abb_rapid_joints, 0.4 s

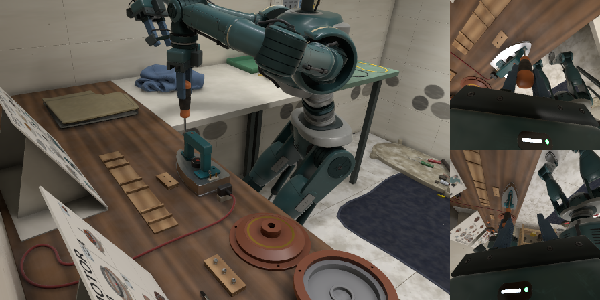R joints 101 13 -72 61 -57 102 95, 475 9 316, -33 44 -83, -60 -78 -17, 50. L joints 113 48 -95 107 -72 97 31, 425 202 225, 0 0 -100, -47 -88 0, 28. Torso joints 354. Base. Camera 494 1134 558, -17 -86 -48, -98 17 4
T_ROB_R: MoveAbsJ [100.9,13.0,-72.1,60.9,-56.8,102.3,95.0], vmax, fine, tool0;
T_ROB_R: g_MoveTo 50.0;
T_ROB_L: MoveAbsJ [112.7,48.2,-95.5,106.8,-72.1,96.7,30.9], vmax, fine, tool0;
T_ROB_L: g_MoveTo 28.4;
Set_torso [353.5];
Set_base [0.0,0.0,0.0];

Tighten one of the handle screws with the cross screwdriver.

T_ROB_L: MoveAbsJ [116.0,48.0,-99.7,106.4,-70.5,94.5,78.2], vmax, fine, tool0;
T_ROB_L: g_MoveTo 8.0;
Set_base [0.0,0.2,0.0];
